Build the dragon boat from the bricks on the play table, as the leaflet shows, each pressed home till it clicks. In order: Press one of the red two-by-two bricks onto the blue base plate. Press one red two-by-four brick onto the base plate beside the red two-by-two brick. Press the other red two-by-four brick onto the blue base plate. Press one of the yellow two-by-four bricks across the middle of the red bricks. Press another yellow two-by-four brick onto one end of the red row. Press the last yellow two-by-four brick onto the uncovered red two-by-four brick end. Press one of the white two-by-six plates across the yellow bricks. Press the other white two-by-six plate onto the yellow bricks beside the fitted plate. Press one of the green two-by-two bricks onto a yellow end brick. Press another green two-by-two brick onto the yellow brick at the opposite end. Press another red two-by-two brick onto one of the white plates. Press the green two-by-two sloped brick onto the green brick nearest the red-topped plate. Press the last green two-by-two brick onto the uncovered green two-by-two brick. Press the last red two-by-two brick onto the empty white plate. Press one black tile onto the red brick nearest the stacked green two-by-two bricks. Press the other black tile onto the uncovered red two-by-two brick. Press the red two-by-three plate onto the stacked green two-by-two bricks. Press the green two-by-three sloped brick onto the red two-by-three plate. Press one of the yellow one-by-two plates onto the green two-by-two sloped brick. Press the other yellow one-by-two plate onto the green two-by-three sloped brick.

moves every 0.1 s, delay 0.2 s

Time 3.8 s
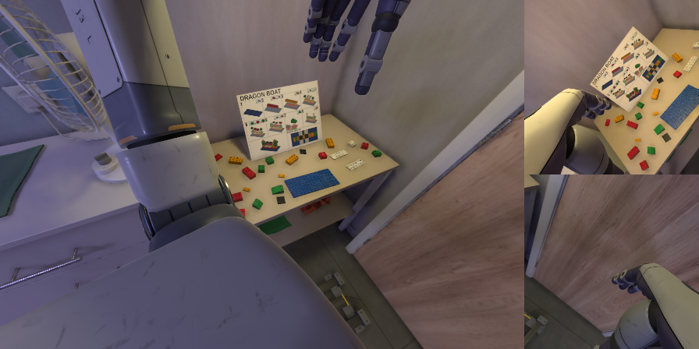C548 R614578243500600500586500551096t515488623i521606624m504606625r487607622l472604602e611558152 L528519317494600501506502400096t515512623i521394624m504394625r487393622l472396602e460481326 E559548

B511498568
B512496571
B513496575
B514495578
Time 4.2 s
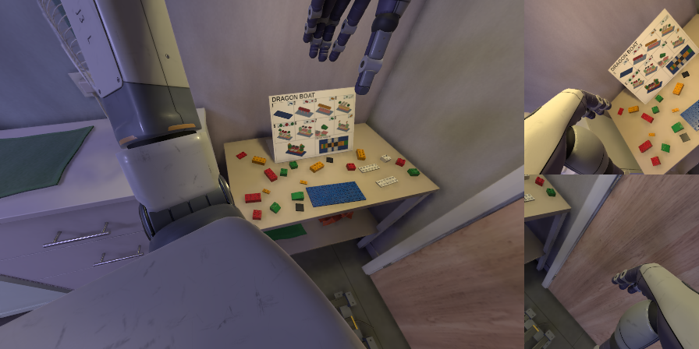C548 R614578243500600500586500551096t515488623i521606624m504606625r487607622l472604602e610558151 L528519317494600501506501400096t515512623i521394624m504394625r487393622l472396602e460481326 E559548

B514494582
B514493584
B514492586
B514490588
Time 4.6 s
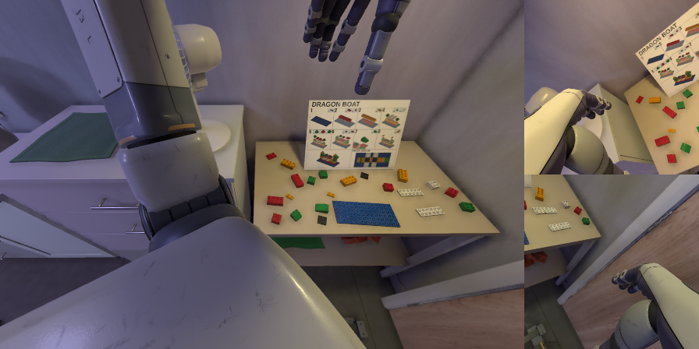C548 R614578243500600500586500551096t515488623i521606624m504606625r487607622l472604602e610558150 L528519317494600501506502400096t515512623i521394624m504394625r487393622l472396602e460481327 E559548

B514489588
B513489588
B512488587
B511488585
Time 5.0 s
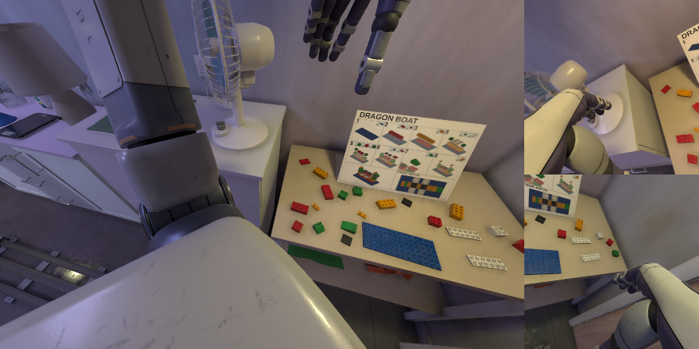C548 R614578243500600500586500551096t515488623i521606624m504606625r487607622l472604602e610558151 L528519317494600501506502400096t515512623i521394624m504394625r487393622l472396602e461481327 E559548

B510488583
B508488580
B507487577
B506488575
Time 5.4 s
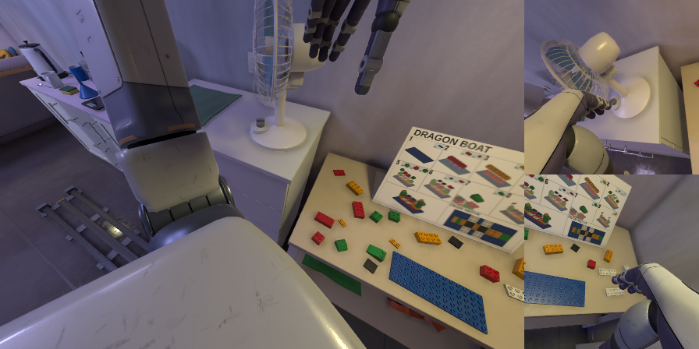C548 R614578243500600500586500551096t515488623i521606624m504606625r487607622l472604602e610558151 L528519317494600501506501400096t515512623i521394624m504394625r487393622l472396602e460481327 E559548

B505489569
B504490566
B503490560
B502491555
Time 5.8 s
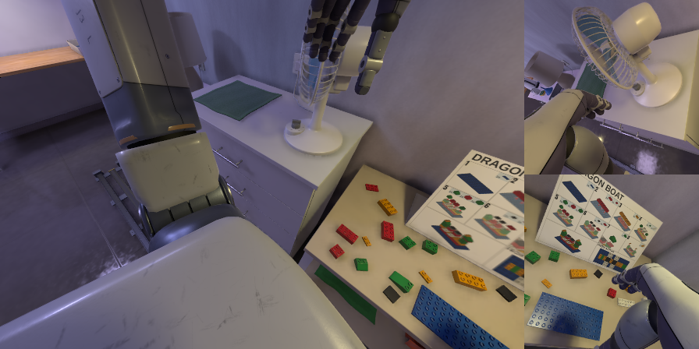C548 R614578243500600500586500551096t515488623i521606624m504606625r487607622l472604602e611558152 L528519317494600501506502400096t515512623i521394624m504394625r487393622l472396602e460481327 E559548

B502492549
B502493543
B501494538
B500496531
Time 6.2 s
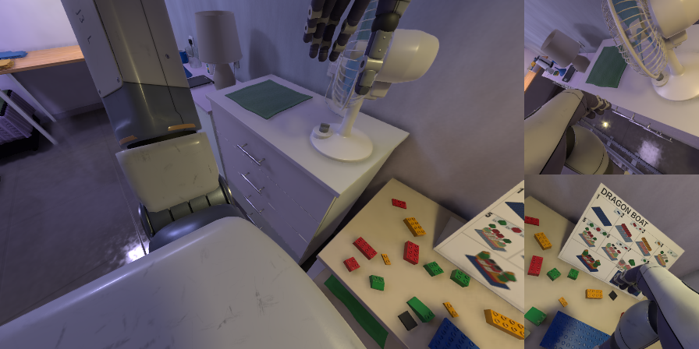C548 R614578243500600500586500551096t515488623i521606624m504606625r487607622l472604602e612558153 L528519317494600501506502400096t515512623i521394624m504394625r487393622l472396602e460481327 E559548

B500497523
B500498515
B500499509
hold
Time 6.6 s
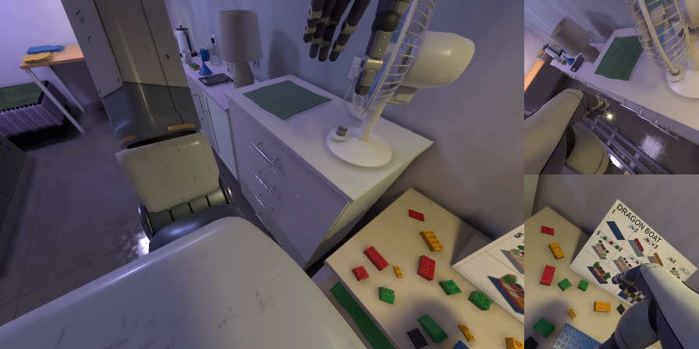C548 R614578243500600500586500551096t515488623i521606624m504606625r487607622l472604602e613558154 L528519317494600501506502400096t515512623i521394624m504394625r487393622l472396602e459481326 E559548

hold
hold
hold
E495500
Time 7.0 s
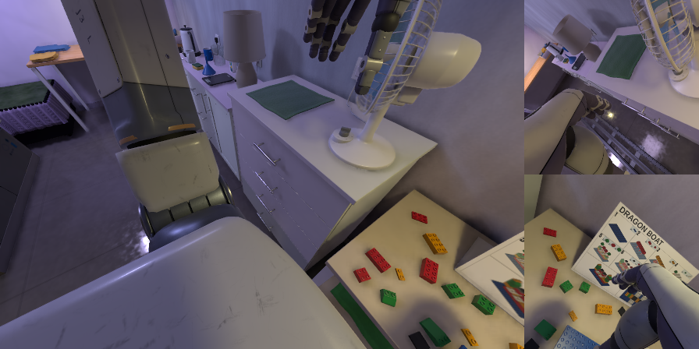C548 R614578243500600500586500551096t515488623i521606624m504606625r487607622l472604602e613558154 L528519317494600501506502400096t515512623i521394624m504394625r487393622l472396602e458481325 E559548

E478500
E451500
E419500
E389500
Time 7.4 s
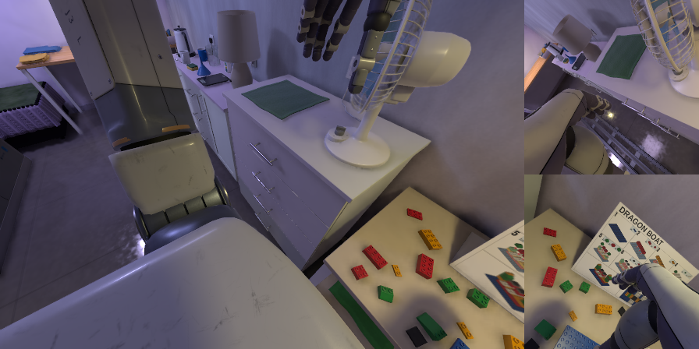C548 R613578248500600500584500555096t515488623i521606624m504606625r487607622l472604602e616558159 L524519318494600501511502401096t515512623i521394624m504394625r487393622l472396602e454481324 E557548

E363500
E346499
E337499
E337499
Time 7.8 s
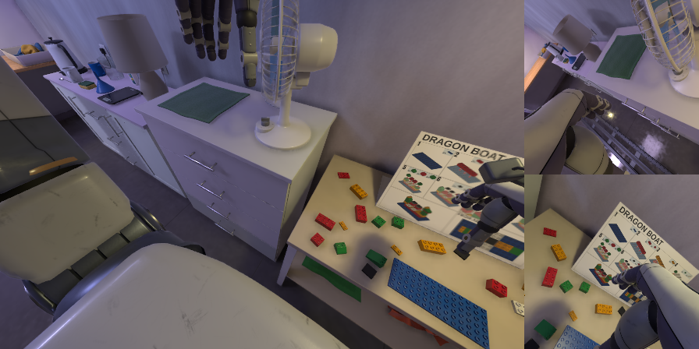C548 R593578297500600500550500587096t515488623i521606624m504606625r487607622l472604602e636558219 L482519319494600498555502416096t515512623i521394624m504394625r487393622l472396602e417481293 E530548

E345500
E363500
E388500
E419500
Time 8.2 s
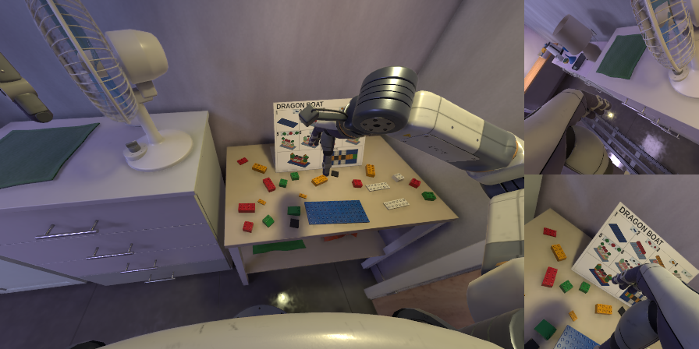C548 R530578340500600500484500599096t515488623i521606624m504606625r487607622l472604602e612558307 L430519288497600495595502469096t515512623i521394624m504394625r487393622l472396602e396481226 E491548

E453500
hold
hold
hold
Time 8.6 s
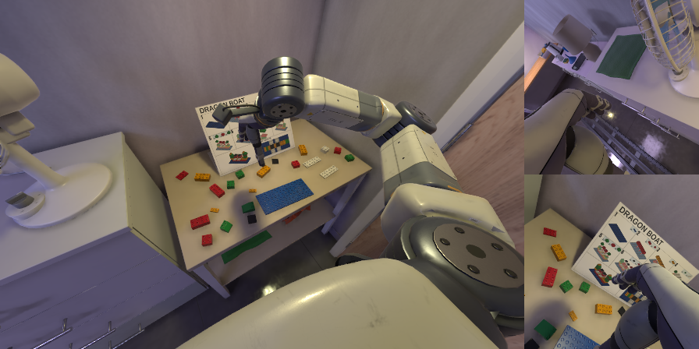C548 R492578344500600500452500588096t515488623i521606624m504606625r487607622l472604602e580558339 L415519261499600494600502503096t515512623i521394624m504394625r487393622l472396602e403481191 E472548

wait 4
R499501499499500501500
R497502497497500502500
R495504493494501504500
R492505489490501506500
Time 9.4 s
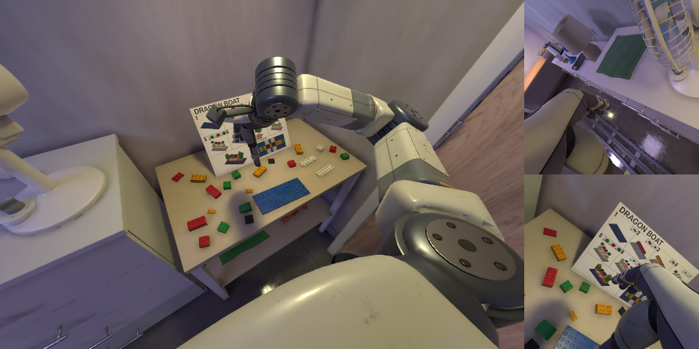C548 R490578343500600500451500587096t515488623i521606624m504606625r487607622l472604602e579558341 L414519259499600494600502504096t515512623i521394624m504394625r487393622l472396602e404481190 E471548

R489507485486502508500e502504499
R486506482482503510500e503501498
R484505478479504511500e504503498
R483503475474505513500e504507497
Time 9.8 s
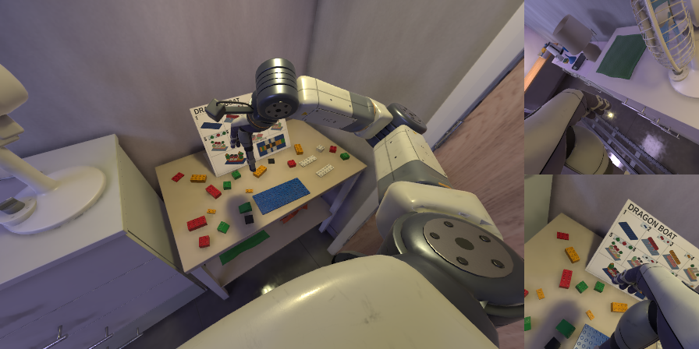C548 R486580339492599487452508587096t515488623i521606624m504606625r487607622l472604602e579560340 L414519259499600494600502504096t515512623i521394624m504394625r487393622l472396602e404481190 E471548

R482501472470507514500e505510497
R480495470466510515500e505510497
R479488470462512515500e506510496
R479481472457514515500e507510495
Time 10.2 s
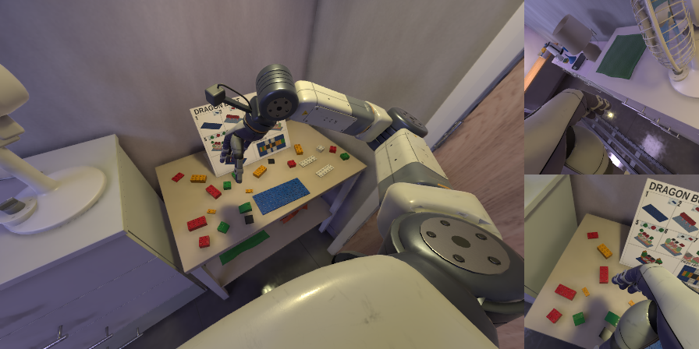C548 R479581327474585455455530584096t515488623i521606624m504606625r487607622l472604602e580562340 L414519259499600494600502504096t515512623i521394624m504394625r487393622l472396602e404481190 E471548

R480474477453516514500e507511495
R480468484448518513500e509513494
R481461494444520512500e508511494
R484457505440521510500e509511493
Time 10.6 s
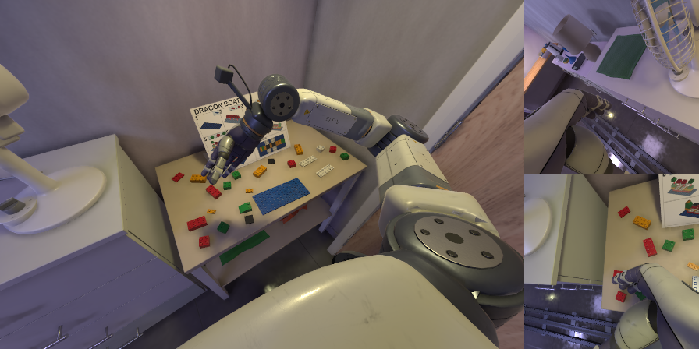C548 R469572315448541425460566564096t515488623i521606624m504606625r487607622l472604602e582566338 L414519259499600494600502504096t515512623i521394624m504394625r487393622l472396602e404481190 E471548

R487456518436521509500e509514492
R490458531433520507500e509513492
R493464544430520505500e507511493
R497473555428519504500e507510493
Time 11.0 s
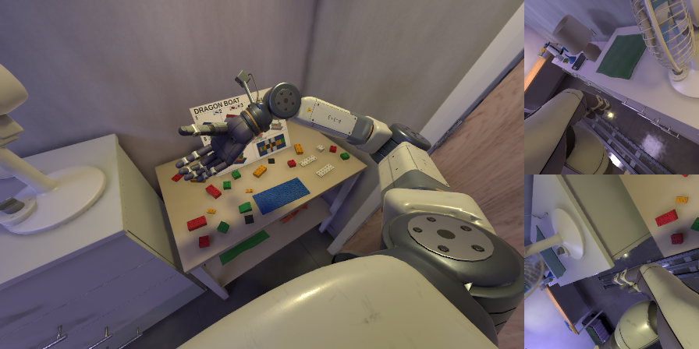C548 R461552316426471439459591507096t515488623i521606624m504606625r487607622l472604602e585571335 L414519259499600494600502504096t515512623i521394624m504394625r487393622l472396602e404481190 E471548

R502485565425518504500
R507498570425517504500
R509508568425514505500
R508515557427510506500
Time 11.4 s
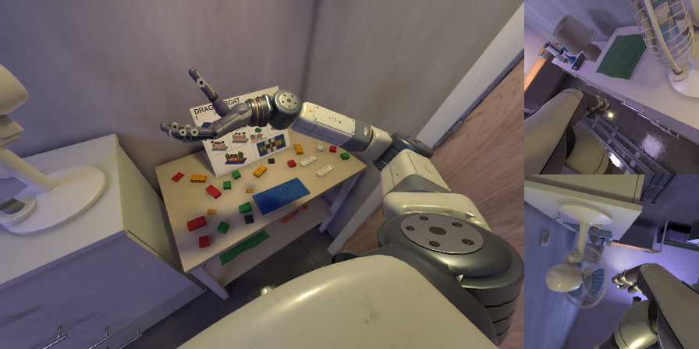C548 R460540340421440511447558439096t515488623i521606624m504606625r487607622l472604602e588575332 L414519259499600494600502504096t515512623i521394624m504394625r487393622l472396602e404481190 E471548

R506520545429506508500
R505526537430505509500
R510534540432508508500
R523543552438516505500e505506494
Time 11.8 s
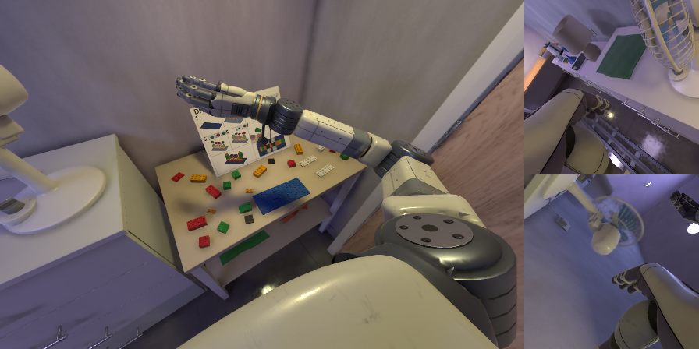C548 R463546366430480569435478428096t515488623i521606624m504606625r487607622l472604602e589579330 L414519259499600494600502504096t515512623i521394624m504394625r487393622l472396602e404481190 E471548

R541548562449524501500
R553551561457529497500
R560551553462529495500e512499492
R562550542464528494500e513498492
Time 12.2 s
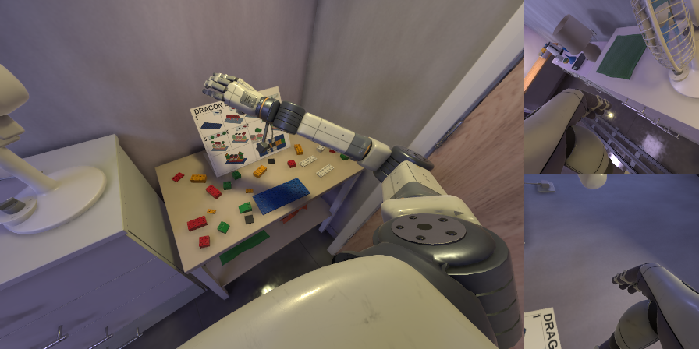C548 R473565387445540574429431485096t515488623i521606624m504606625r487607622l472604602e591582328 L414519259499600494600502504096t515512623i521394624m504394625r487393622l472396602e404481190 E471548

R562547530467526494500e512497492
R559543520469525495500e511497493
R555539511472523496500e510497493
R550534504474520496500e509498494
